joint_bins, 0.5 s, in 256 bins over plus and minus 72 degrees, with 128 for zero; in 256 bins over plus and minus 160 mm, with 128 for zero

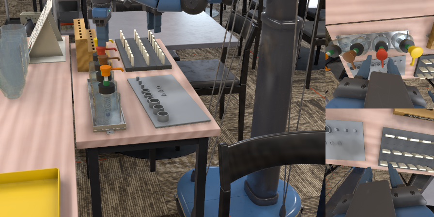R joints 12 -16 127 0 -111 -30, 320 -265 187, 0 1 -100, 31 -95 -1, 47. L joints -24 28 80 0 -107 9, 553 7 227, 1 -1 -100, -26 -96 0, 47. Torso joints 828. Base. Camera 663 1560 697, -19 -88 -43, -98 20 1

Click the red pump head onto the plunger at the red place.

128 128 128 128 128 128 128 134 100 169 127 118 122 128 128 128 128 128
